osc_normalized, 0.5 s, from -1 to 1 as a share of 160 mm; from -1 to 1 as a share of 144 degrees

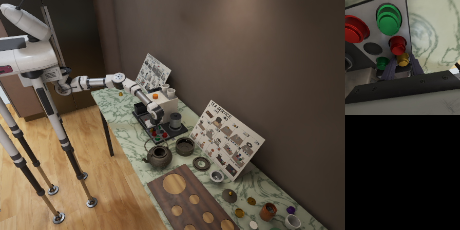R 648 -425 43, 1 40 -91, -100 2 0, 38. Base. Camera 184 -1313 964, 46 64 -62, 83 -55 4

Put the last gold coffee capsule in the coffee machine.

[-0.043, -0.074, 0.165, 0.000, 0.000, 0.000, 0.16, 0.000, 0.000, 0.000]
